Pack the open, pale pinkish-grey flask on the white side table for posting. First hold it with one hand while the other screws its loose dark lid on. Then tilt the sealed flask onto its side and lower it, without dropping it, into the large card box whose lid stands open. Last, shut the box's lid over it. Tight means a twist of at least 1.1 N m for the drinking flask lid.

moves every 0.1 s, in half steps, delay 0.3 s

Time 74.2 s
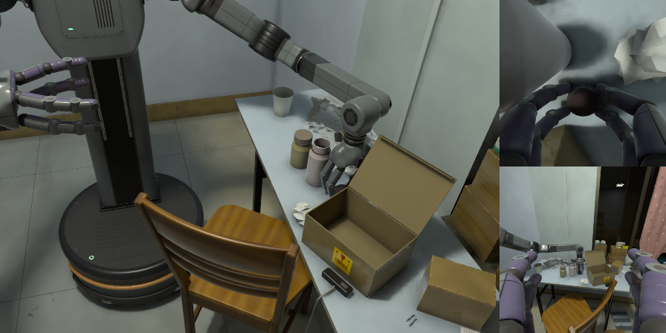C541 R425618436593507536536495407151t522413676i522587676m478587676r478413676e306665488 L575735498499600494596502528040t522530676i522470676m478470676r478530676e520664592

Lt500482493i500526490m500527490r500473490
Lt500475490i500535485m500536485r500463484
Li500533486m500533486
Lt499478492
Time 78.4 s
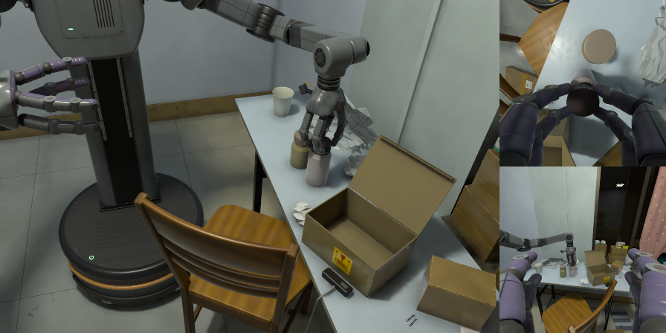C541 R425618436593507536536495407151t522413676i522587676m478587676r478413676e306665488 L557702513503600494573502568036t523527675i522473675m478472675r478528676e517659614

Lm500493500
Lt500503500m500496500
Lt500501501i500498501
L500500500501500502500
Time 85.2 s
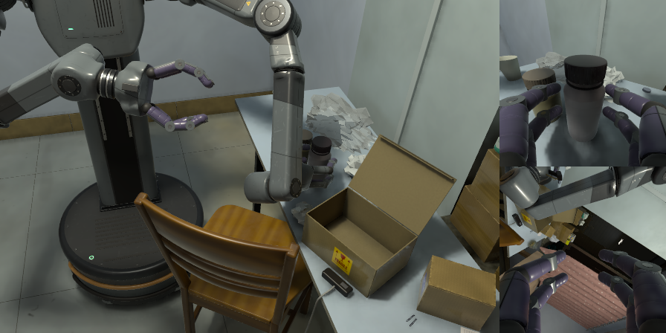C541 R478633456599513491516417553055t522463676i522537676m478537676r478463676e321674491 L556720512564526572575500434072t522545676i522454676m478455676r478546676e521623534

Lt500495500i500505500m500505500r500495500
Lt500499500i500501500m500501500r500499500
Lt500491498i500515497m500515497r500486497
Lt500481495i500529492m500529492r500472493
Lt500473492i500538488m500538487r500462488
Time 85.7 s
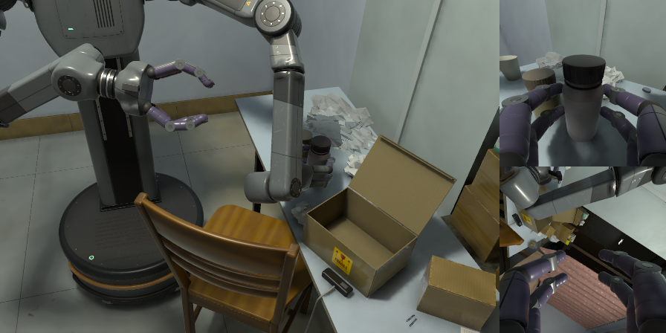C541 R478633456599513491516417553055t522463676i522537676m478537676r478463676e321674491 L556720512564526572575500434061t522539676i522459676m478460676r478541676e521623534

Lt500474492i500536488
Lm500536488
hold
hold
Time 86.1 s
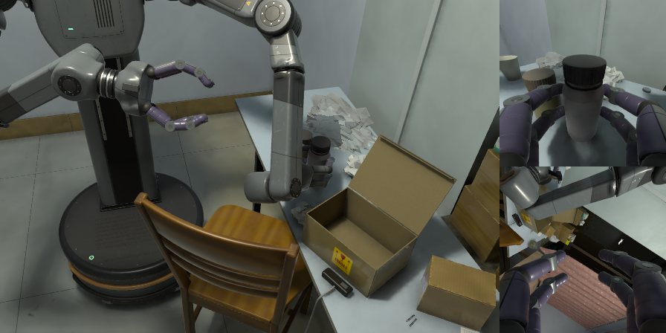C541 R478633456599513491516417553055t522463676i522537676m478537676r478463676e321674491 L556720512564526572575500434057t522538676i522462675m478462675r478539675e521622534

R506504505485498503500
R511508509470498509500
R513510508465498510500
R514510510465496510500
R513512511465496510500
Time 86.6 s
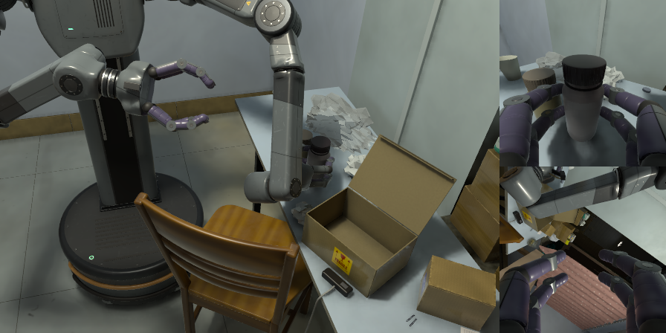C541 R479634456599514491517422560055t522463676i522537676m478537676r478463676e321673491 L556720512564526572575500434056t522538675i522462675m478462676r478539675e521622534

R513510511463496509500 L500496500
R514510510464496511500 L501478494496496501500
R514510510465496510500 L502458486488492501500
R513510511465496510500 L503452473478488501500
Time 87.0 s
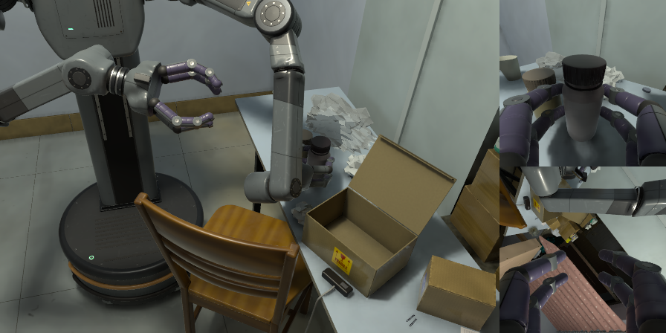C541 R482637458598519489520442579055t522463676i522537676m478537676r478463676e322670488 L556720512564526572575500434056t522538675i522462675m478462676r478539675e521622534

R511510512465498510500 L506454467471482501500e514464520
R513510511465498510500 L505458462468480500500
R514512510465496510500 L505464462470478499500
R510512507466492512500e504484485 L499468464472476502500
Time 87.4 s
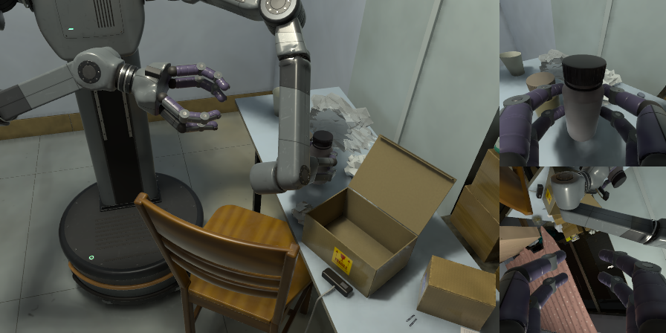C541 R485639460596523486521468592055t522463676i522537676m478537676r478463676e323666484 L556712508559535573579493440056t522538675i522462675m478462676r478539675e523617537

R507512507469488512500e501474480 L494470467475474506500
R504512509470488514500e497462475 L491470467476474505500
R504510509469488515500e499458474 L490472468476472505500
R506510508469486515500e503458476 L486476470479470505500
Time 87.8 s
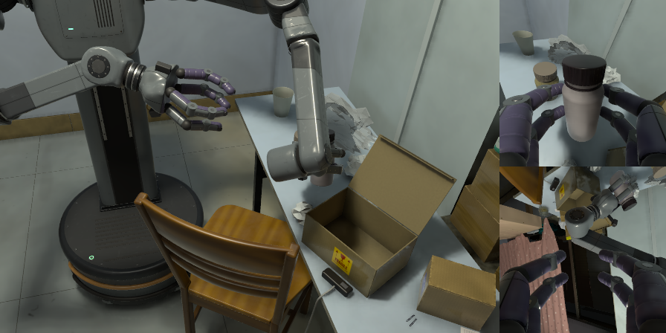C541 R488642462595527484518495598055t522463676i522537676m478537676r478463676e324663482 L556705500545553572589482458056t522538675i522462675m478462676r478539675e526612541

R507512510469486515500 L483480473483470507500
R507512510469488515500 L479484473484468509500
R506512508470488516500 L477484475484468509500
R506510508470488516500 L474484477486468508500
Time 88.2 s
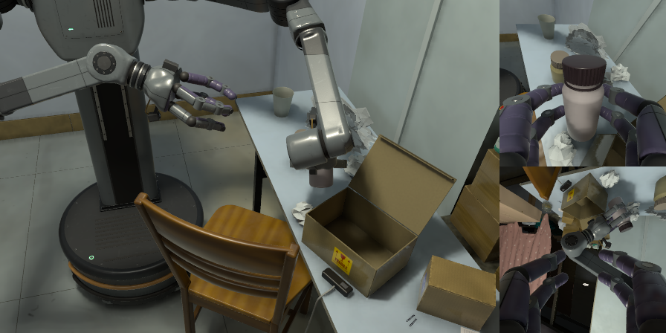C541 R489645464593534486508520598055t522463676i522537676m478537676r478463676e324655477 L553699493527566570596480482056t522538675i522462675m478462676r478539675e526611542

R506510508469488515500 L472486478487466509500
R507512510469486515500 L471490479491466511500
R507512510469486515500 L467494482494466512500
R506512508470488516500 L466496483494464512500
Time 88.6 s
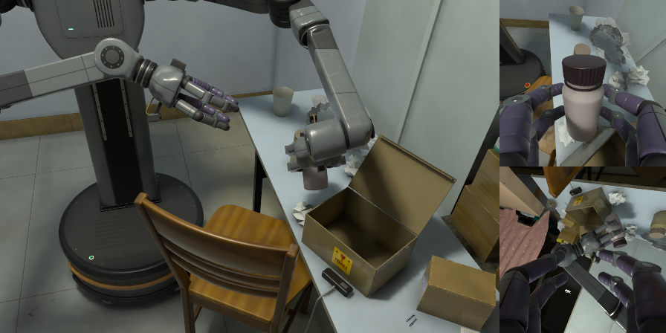C541 R490648466590541485496543590055t522463676i522537676m478537676r478463676e325647473 L547696487505575566599486508056t522538675i522462675m478462676r478539675e526612542

R504512509470488516500 L464496484494464512500
R503512510474484519500 L462496485495464511500
R501514512478480521500 L461498486498464511500
R500516510479480522500 L460500489499466513500
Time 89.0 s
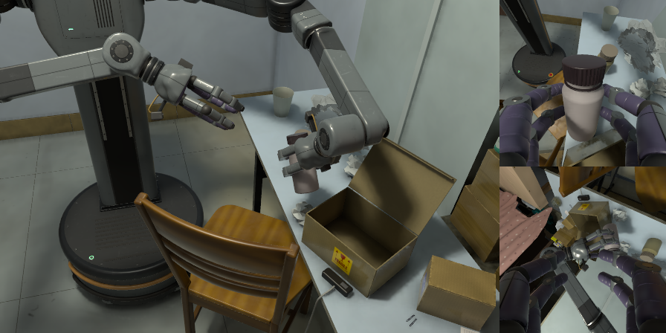C541 R492651468586548483481562576055t522463676i522537676m478537676r478463676e328639470 L538695483481578560594496535056t522538675i522462675m478462676r478539675e526615542

R500518510477480523500 L459504490500466514500
R501516509477480523500 L457504491502464513500
R503514510479480522500 L457504491502464513500
R501516512480480524500 L454504491502464513500
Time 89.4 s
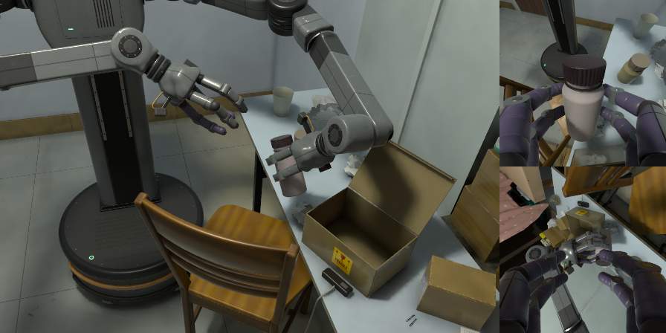C541 R492655470580558486461570560055t522463676i522537676m478537676r478463676e331628467 L529695479460576551581504558056t522538675i522462675m478462676r478539675e527618544

R500516510479480522500 L451506493503466515500e511508529
R500516510479480522500 L450508496503466515500
R501518512480482524500 L450510496506466515500
R499518513482482527500 L449510497506466515500
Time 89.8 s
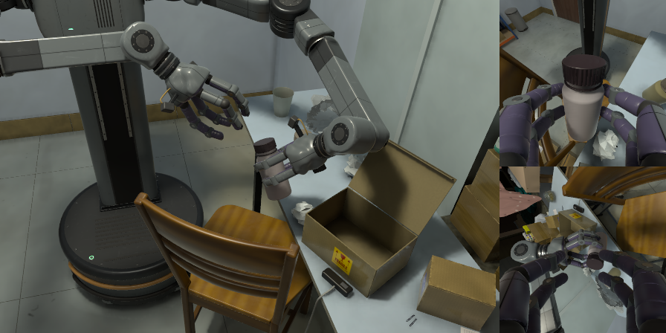C541 R492659472572569487441570541055t522463676i522537676m478537676r478463676e337618466 L518696476440570539562509578056t522538675i522462675m478462676r478539675e529622548

R496518512486482529500 L449512497506466515500
R494520512489482530500 L449510497506464515500
R494520509489482530500 L452510498505468514500
R495520511488482531500 L470506499503480510500
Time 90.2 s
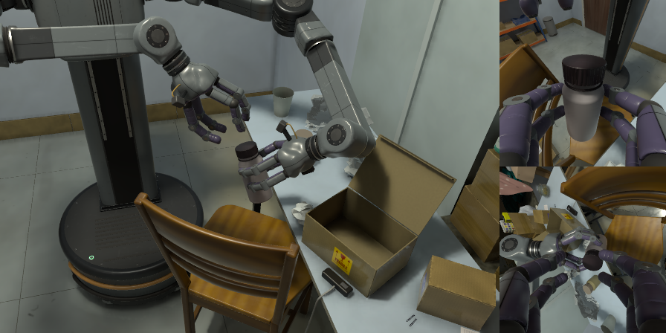C541 R492663474560579486424561521055t522463676i522537676m478537676r478463676e344609466 L507698475425561525539511591056t522538675i522462675m478462676r478539675e531624556

R495520511489482533500 L488502501501492504500
R495520511489482533500
R495518511488484528500
R497510507493490517500
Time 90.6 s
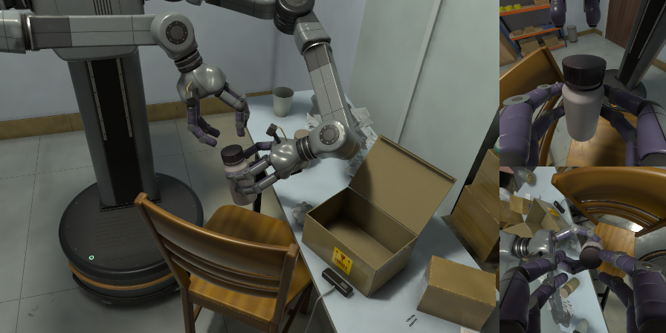C541 R490669477542590486410543504055t522463676i522537676m478537676r478463676e354603468 L498699474417554512521510597056t522538675i522462675m478462676r478539675e533626563

hold
hold
hold
R500500500
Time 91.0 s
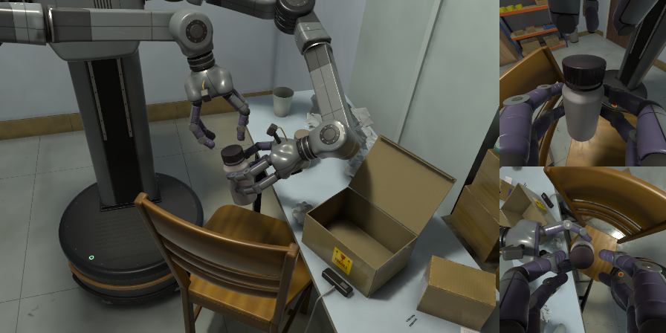C541 R489672479528595484404527493055t522463676i522537676m478537676r478463676e363599471 L499699474417554512520510597056t522538675i522462675m478462676r478539675e533626564

R503504500500498500500
R510526497498490504500
R517550493496482508500
R517554493495478506500
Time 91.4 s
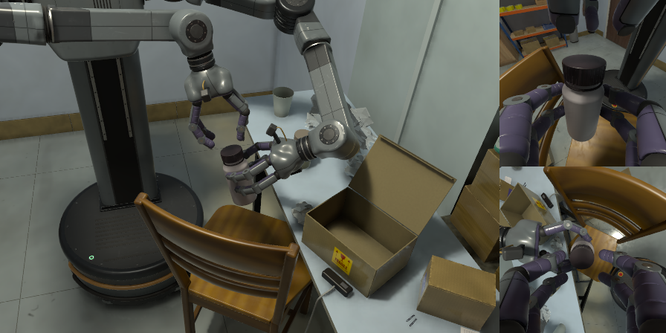C541 R489672478528595484404527493055t522463676i522537676m478537676r478463676e364599471 L498699474417554512520510597056t522538675i522462675m478462676r478539675e533626564

R513542494493480505500
R506524498497488502500
hold
R497498500499500498500
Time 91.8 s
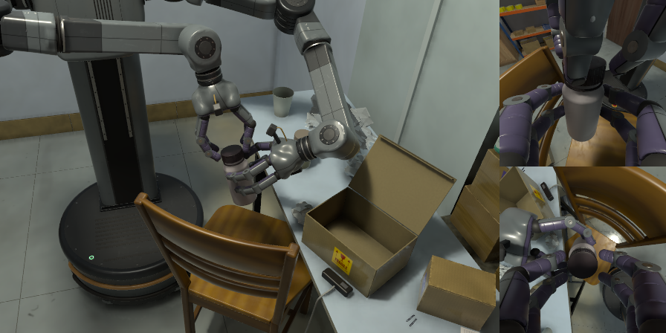C541 R492682477525596485405522479055t522463676i522537676m478537676r478463676e368603472 L498699474417554512520510597056t522538675i522462675m478462676r478539675e533626564

Rt500505500i500496500m500496500r500504500
R500500500i500495500m500495500r500505500
Rt500505500i500495500m500495500r500505500
Rt500505500i500495500m500495500r500505500
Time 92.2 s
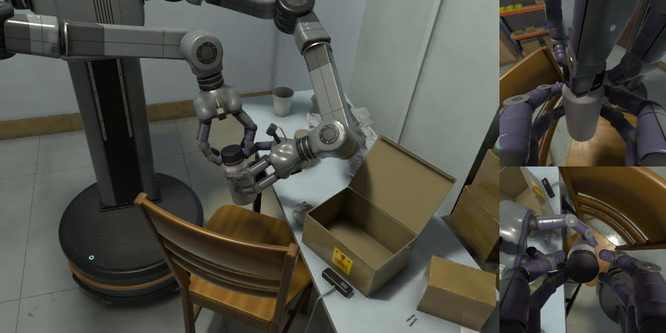C541 R492684477525595484405521476055t522463676i522537676m478537676r478463676e369605473 L498699474417554512521510597056t522538675i522462675m478462676r478539675e533626564

Rt500505500i500495500m500495500r500505500
Rt500505500i500495500m500495500r500505500
Rt500502500i500495500m500495500r500505500
Rt500500499i500501500m500499500r500505500
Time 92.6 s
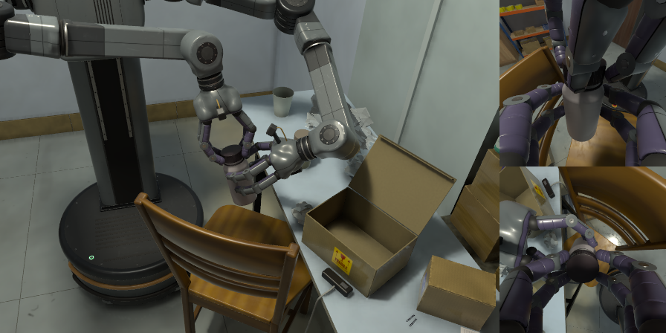C541 R493684477526595484405521476041t522470676i522531676m478531676r478469676e369605473 L498699474417554512520510597056t522538675i522462675m478462676r478539675e533626564

Rt500506498i500492498m500493498r500507498
Rt500516495i500479493m500480493r500519493
Rt500520493i500473490m500474490r500525490
Rt500518494
Rt500519493i500474490m500474490r500525490
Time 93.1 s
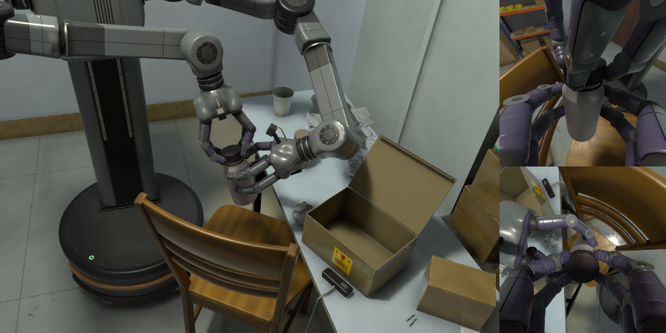C541 R493684477526595484405521476036t522473676i522528676m478527676r478474676e369605473 L498699474417554512521510597056t522538675i522462675m478462675r478539675e533626564

Rt500521492i500471488m500471488r500528488
Rt499523491i500467486m500468487r500532487
Rt499524490i500466485m500467485r500533485
hold
Rt499522492i500469488m500470488r500529488
R498496501t499523491i500468486m500468487r500531487
Rt499524490i500466485m500467485r500533485
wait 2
R499500498
R499504498502506499500t499518494i500473490m500474491r500525491
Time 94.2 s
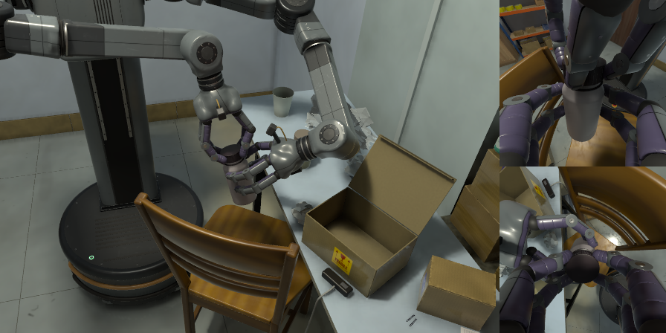C541 R493684477526595484405521476032t523475675i522526675m478525675r478475675e369605473 L498699474417554512521510597056t522538675i522462675m478462675r478539675e533626564

R500504500511540495500t499517495i500476492m500477492r500522492e500504500
R500500500521574488500t499517494i500476491
R500500500524590485500t499520493i500472490m500473490r500526490e499512498
R500502500524594485500t499522491i500469487m500470487r500530487
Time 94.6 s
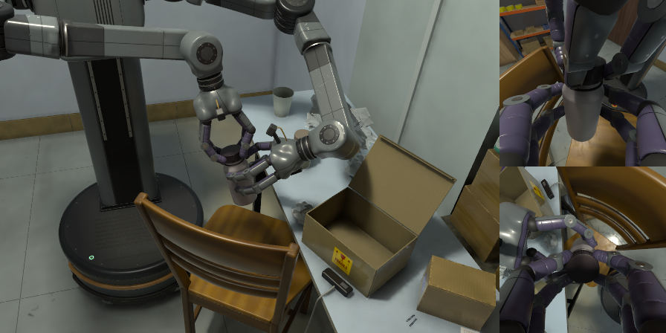C541 R493684477526595484404523482032t523474675i522526675m478525675r478475675e369605473 L498699474417554512520510597056t522537675i522462675m478462676r478539675e533626564

R500500500526594484500t500524490i500466485m500466485r500533486e496512498
R498500501526592484500
R500500500526592484500
R500500500526594484500e503516500
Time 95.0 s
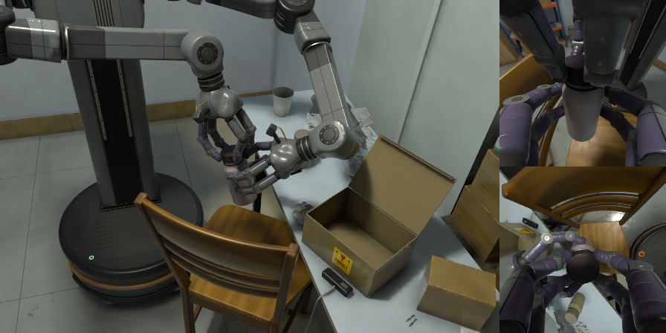C541 R493684477525595484419530550032t522474675i522526675m478525675r478475675e369607472 L498699474417554512521510597056t522537675i522462675m478462676r478539675e533626564

R500500500524594485500
R498500501526596484500
R500500500527598483500 Li500535489
R497500500526598484500e500514500
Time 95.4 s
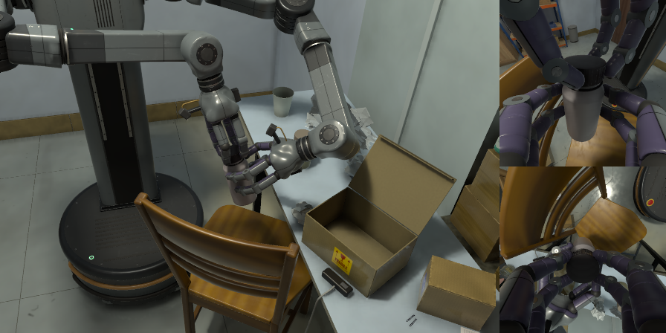C541 R493684477526595484476522595032t523475675i522526675m478525675r478475675e369611472 L498699474417554512521510597056t522537675i522462675m478462676r478539675e533626564

R498500501526596484500
R500500500526596484500
R500500500526598484500
R500500500526598484500e500526503
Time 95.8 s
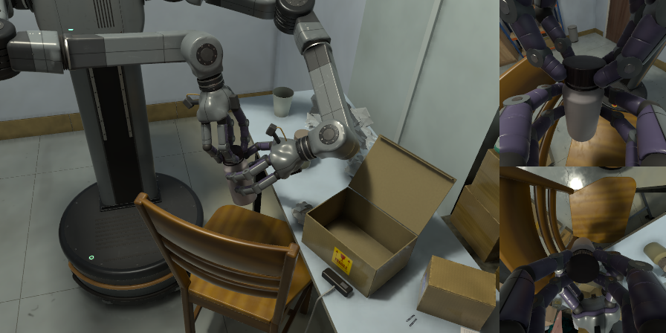C541 R493684477526595484549501587032t523475675i522526675m478525675r478475675e368615472 L498699474417554512521510597056t522538675i522462675m478462676r478539675e533626564

R498500501527598483500
R500500500527598483500e500526503
R500500500526598484500
R501500502526598484500
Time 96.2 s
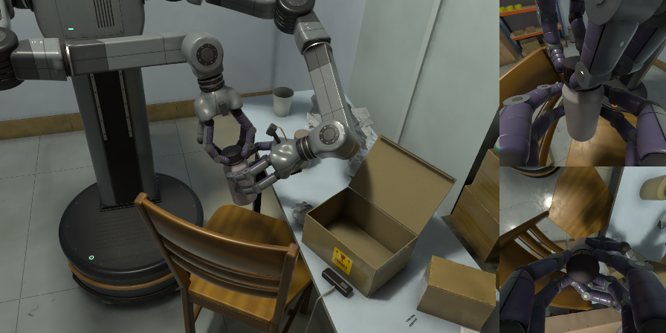C541 R493684476525595484593480529032t523475675i522526675m478525675r478475675e368621472 L498699474417554512521510597056t522537675i522462675m478462676r478539675e533626564

R501500502526598484500e502528506
R500500500526596484500
R500500500526596484500
R500500500526598484500e501530509
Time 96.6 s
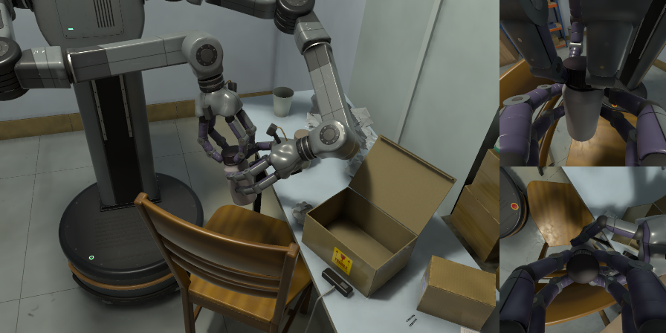C541 R493684477525596485584470454032t523475675i522526675m478525675r478475675e369628473 L499699474417554512521510597056t522538675i522462675m478462676r478539675e533626564

R500500500526598484500t499524491i501466485m501467486r501532486
R500500500520580486500t499522492i501468487m501469487r501530488
R500500500510542493500t499523491i501468486m501468486r501531487
Rt499524490i501466485m501466485r501532486 L499498498
